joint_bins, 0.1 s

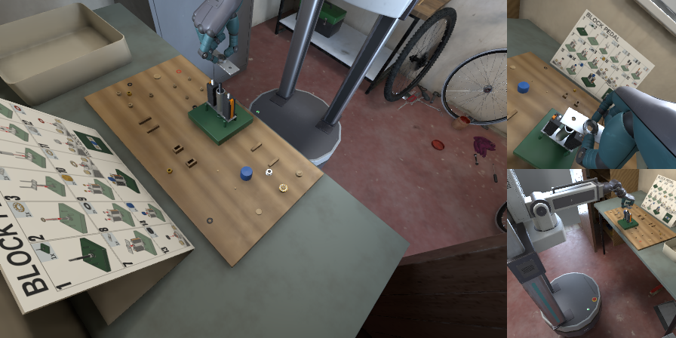R joints 7 88 14 3 -50 3, 657 -48 986, 2 7 -100, 99 -16 1, 5, tips 17 29 104, 18 66 105, 7 32 70, -8 29 63, -17 31 56. Torso joints 704. Base. Camera 1022 258 1325, -46 -21 -86, -57 81 11

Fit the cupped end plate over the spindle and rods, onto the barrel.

128 128 128 128 128 128 0 128 128 128 128 128 128 128 128 128 128 128 128 128 128 128 128 131 131 128
